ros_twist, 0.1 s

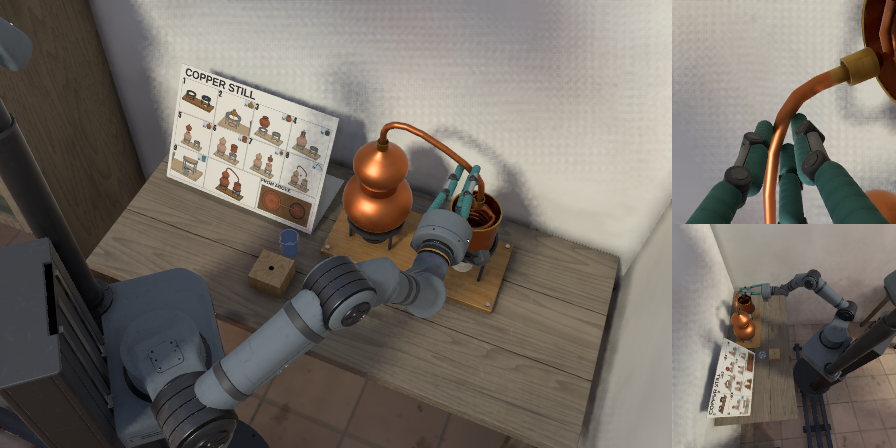R 707 194 1050, 65 76 1, 26 -21 -94, 22. Base. Camera 171 -600 2121, 18 57 -80, 95 -30 1

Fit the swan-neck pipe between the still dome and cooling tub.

twist: {linear: {x: 0.001, y: 0.000, z: -0.025}, angular: {x: 0.00, y: 0.00, z: 0.00}}
gripper: {position: 0.012}
cmd_vel: {linear: {x: 0.000, y: 0.000}, angular: {z: 0.00}}
